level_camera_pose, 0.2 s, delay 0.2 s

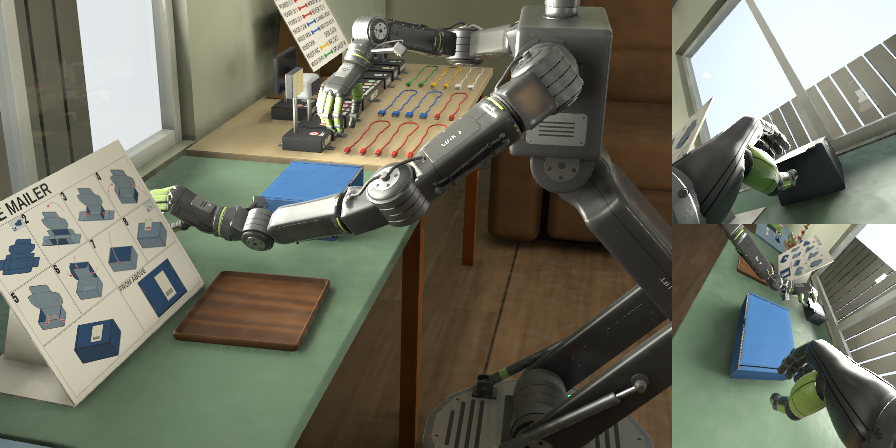R 16 565 2018, 0 100 1, -66 1 -75, 30, tips 15 25 124, 21 69 125, 4 69 125, -12 70 121, -27 72 109. L -361 652 1669, -85 47 25, 49 87 2, 30, tips 15 -24 124, 21 -69 125, 4 -70 125, -12 -70 122, -27 -72 109. Base. Camera 727, 0 37 93, 100 1 0
R504641755500600501434501425030t500500500i500500500m500500500r500500500l500500500 L410663667415547525549587502030t500500500i500500500m500500500r500500500l500500500 B500500500

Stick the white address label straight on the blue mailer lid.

Rm500499500
